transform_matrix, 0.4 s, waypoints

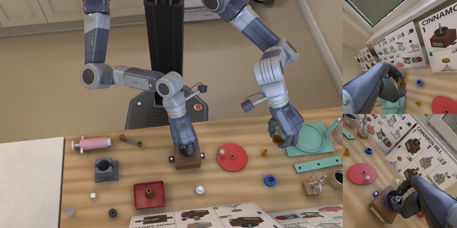R 502 139 920, 0 0 -100, 89 46 0, 27, tips 15 26 124, 24 68 126, 6 68 125, -10 41 57, -22 40 52. L 523 412 1043, 0 0 -100, -71 -71 0, 20, tips 15 -30 124, 24 -65 125, 6 -65 125, -11 -43 56, -22 -42 51. Base. Camera 995 147 1929, -51 -6 -85, -9 100 -2
right matrix: -0.455 0.890 0.000 0.502 0.890 0.455 -0.001 0.139 -0.001 0.000 -1.000 0.920; gripper: 0.027; thumb: 0.015 0.026 0.124; index: 0.024 0.068 0.126; middle: 0.006 0.068 0.125; ring: -0.010 0.041 0.057; little: -0.022 0.040 0.052
left matrix: 0.709 -0.706 0.001 0.523 -0.706 -0.709 -0.001 0.412 0.001 0.000 -1.000 1.043; gripper: 0.020; thumb: 0.015 -0.030 0.124; index: 0.024 -0.065 0.125; middle: 0.006 -0.065 0.125; ring: -0.011 -0.043 0.056; little: -0.022 -0.042 0.051
base: 0.000 0.000 0.000

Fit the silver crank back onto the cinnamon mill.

right matrix: -0.453 0.891 0.001 0.501 0.891 0.453 0.000 0.133 0.000 0.000 -1.000 0.974; gripper: 0.032; thumb: 0.015 0.023 0.124; index: 0.024 0.070 0.126; middle: 0.006 0.071 0.125; ring: -0.010 0.041 0.064; little: -0.021 0.039 0.058
left matrix: 0.708 -0.706 0.001 0.523 -0.706 -0.709 0.000 0.412 0.001 -0.001 -1.000 1.043; gripper: 0.005; thumb: 0.016 -0.040 0.122; index: 0.022 -0.059 0.123; middle: 0.006 -0.060 0.123; ring: -0.011 -0.043 0.055; little: -0.021 -0.041 0.051
